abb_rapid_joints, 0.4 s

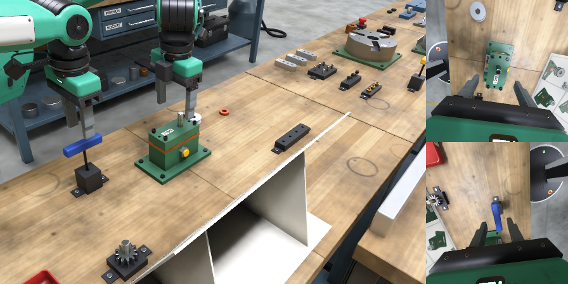R joints 118 24 -103 107 -66 82 2, 495 -35 161, 0 0 -100, -97 23 0, 45. L joints 119 32 -112 95 114 -83 -47, 599 148 156, 0 0 -100, 97 -24 0, 80. Torso joints 534. Camera 985 -468 580, -34 74 -58, 88 46 7
T_ROB_R: MoveAbsJ [117.9,23.8,-102.8,107.5,-66.0,81.9,2.5], vmax, fine, tool0;
T_ROB_R: g_MoveTo 45.4;
T_ROB_L: MoveAbsJ [118.7,32.1,-111.7,95.3,113.6,-82.7,-46.6], vmax, fine, tool0;
T_ROB_L: g_MoveTo 80.0;
Set_torso [533.6];

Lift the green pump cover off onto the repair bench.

T_ROB_L: MoveAbsJ [116.3,32.3,-112.8,96.6,111.2,-79.9,-45.7], vmax, fine, tool0;
